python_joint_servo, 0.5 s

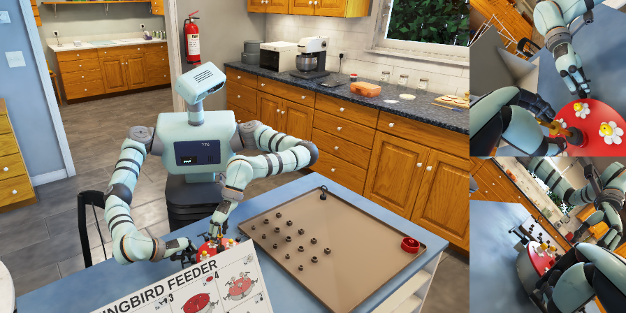R joints 83 26 -37 42 -99 110 62, 602 -24 41, -15 40 -91, -32 85 42, 0, tips 18 36 68, 15 37 103, 5 37 63. L joints 99 55 -66 97 99 -76 54, 596 68 115, -1 1 -100, -82 58 1, 29, tips 13 -18 104, 20 -61 105, 6 -60 105. Torso joints 157. Base. Camera 1341 48 752, -89 8 -45, 9 100 -1
right.servo_j([1.451, 0.454, -0.653, 0.736, -1.726, 1.914, 1.083])
right.gripper.move(0.000)
right.move_thumb(0.018, 0.036, 0.068)
right.move_index(0.015, 0.037, 0.103)
right.move_middle(0.005, 0.037, 0.063)
left.servo_j([1.726, 0.962, -1.160, 1.695, 1.732, -1.328, 0.935])
left.gripper.move(0.029)
left.move_thumb(0.013, -0.018, 0.104)
left.move_index(0.020, -0.061, 0.105)
left.move_middle(0.006, -0.060, 0.105)
torso.move(0.157)
base.move(0.000, 0.000, 0.000)

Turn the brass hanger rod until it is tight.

right.move_thumb(0.018, 0.037, 0.067)
right.move_index(0.015, 0.038, 0.103)
left.servo_j([2.049, 0.765, -1.528, 1.627, 1.861, -1.884, 2.382])
left.gripper.move(0.030)
